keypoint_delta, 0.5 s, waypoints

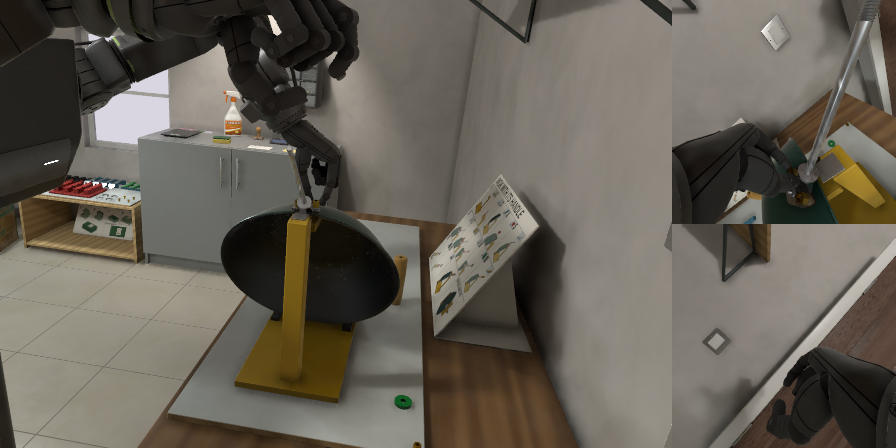R -6 30 354, 63 77 -10, 76 -64 -12, 10, tips 14 23 90, 14 56 92, 5 36 62, -9 34 55, -18 33 50. L -14 219 742, 0 100 0, -100 0 8, 0, tips 13 -31 105, 13 -50 106, 6 -37 62, -8 -34 55, -18 -33 50. Base. Camera 538, 3 33 94, 100 -8 0

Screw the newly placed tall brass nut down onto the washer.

R500500500500500500500500500t500500500i500500500m500500499r500500500l500500499 L501502500506499508491499493t501496498i501505498m500500496r500500497l500500498 B500500500
